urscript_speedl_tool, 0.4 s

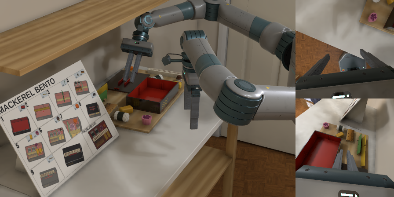R -78 787 1781, -25 74 -63, -96 -8 28, 16. L 142 755 1411, 0 100 0, -7 0 100, 128. Base. Camera 880, 0 44 90, 100 0 0

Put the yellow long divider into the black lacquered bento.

speedl(in_tool([0.030, 0.175, 0.070, 0.00, 0.02, 0.24]), a=5) # right
rq_move(222) # right
speedl(in_tool([0.000, 0.000, 0.000, 0.00, 0.00, 0.00]), a=5) # left
rq_move(0) # left
set_base([0.000, 0.000, 0.000])
